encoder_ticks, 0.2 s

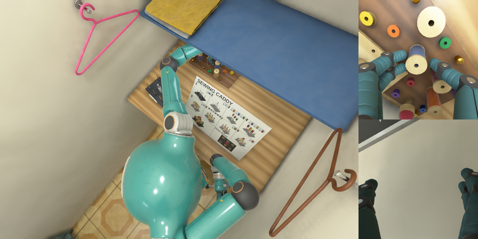R joints 136 -11 -124 101 131 -114 39, 266 -113 109, 17 -99 -1, 35 7 -93, 126, tips 0 -75 146, 12 74 147, -12 74 147. L joints -30 72 56 83 -97 93 162, 203 721 60, 1 0 -100, -98 -18 -1, 35, tips 0 26 145, 12 -26 147, -12 -26 147. Torso joints 414. Base. Camera 166 38 1073, -15 28 -95, 99 10 -13
3600,1926,635,3201,3537,751,2486,126,0,-75,146,12,74,147,-12,74,147,1709,2868,2683,2990,949,3110,3888,35,0,26,145,12,-26,147,-12,-26,147,414,0,0,2048

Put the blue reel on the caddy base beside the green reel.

3600,1926,635,3201,3537,751,2487,126,0,-75,146,12,74,147,-12,74,147,1710,2866,2679,2990,948,3107,3888,26,0,21,145,12,-21,147,-12,-21,147,414,0,0,2048
